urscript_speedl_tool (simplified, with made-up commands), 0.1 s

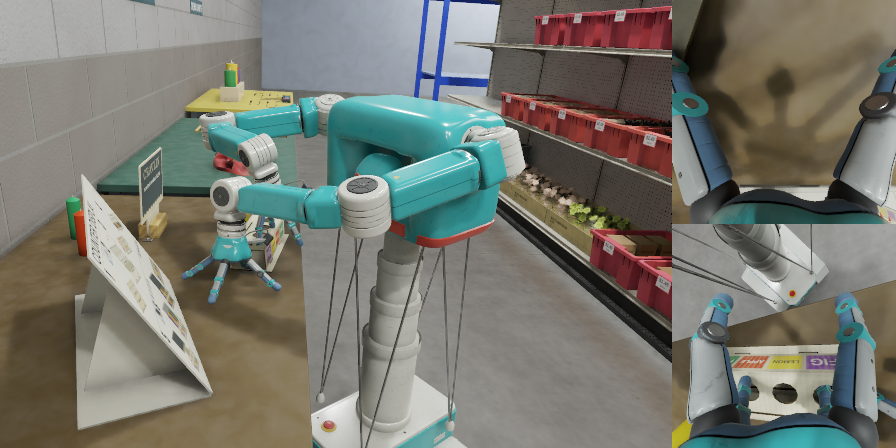R -100 453 1148, 29 95 14, -79 32 -53, 126, tips 0 -72 123, 73 0 123, 0 71 124, -72 0 124. L -201 527 976, -2 100 -10, 99 0 -16, 126, tips 0 105 99, 105 0 98, 0 -104 100, -104 0 100. Base. Camera 523, 2 35 94, 100 -5 0

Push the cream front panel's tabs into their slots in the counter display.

right: speedl(in_tool([0.000, 0.000, 0.000, 0.00, 0.00, 0.00]), a=5)
right: rq_move(21)
right: set_thumb([0.000, 0.000, 0.000])
right: set_index([0.000, 0.000, 0.000])
right: set_middle([0.000, 0.011, -0.001])
right: set_ring([0.000, 0.000, 0.000])
left: speedl(in_tool([0.000, 0.000, 0.000, 0.00, 0.00, 0.00]), a=5)
left: rq_move(0)
left: set_thumb([0.000, 0.000, 0.000])
left: set_index([-0.016, 0.000, 0.001])
left: set_middle([0.000, 0.000, 0.000])
left: set_ring([0.000, 0.000, 0.000])
set_base([0.000, 0.000, 0.00])
